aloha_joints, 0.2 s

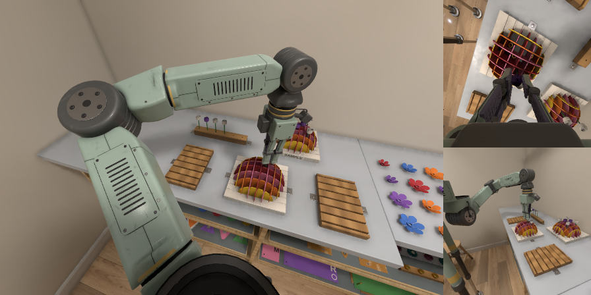R joints -39 111 73 117 63 95 2, 585 -164 139, 0 0 -100, 99 10 0, 19. Torso joints 561. Base. Camera 238 -5 515, 72 -4 -70, -6 -100 0
[-0.687, 1.943, 1.271, 2.041, 1.105, 1.655, 0.036, 0.16, 0.561, 0.000, 0.000, 0.000]

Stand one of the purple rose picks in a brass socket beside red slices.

[-0.689, 1.939, 1.275, 2.045, 1.108, 1.651, 0.037, 0.16, 0.561, 0.000, 0.000, 0.000]
